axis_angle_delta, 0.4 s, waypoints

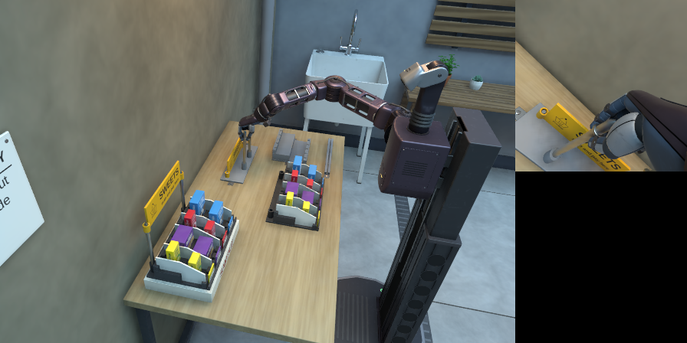R 652 -194 165, 8 -5 -100, 100 1 8, 2, tips 13 31 105, 21 50 106, 6 41 105, -8 35 49, -17 33 46. Base. Camera 343 1122 965, 15 -80 -58, -98 -21 4

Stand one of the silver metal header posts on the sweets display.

position: 0.0 0.0 0.6; gripper: 0.0; thumb: 0.1 0.6 -0.1; index: -0.1 -0.5 -0.2; middle: 0.0 -0.2 -0.1; ring: 0.0 0.0 0.0; little: 0.0 0.0 -0.1
base: 0.0 0.0 0.0
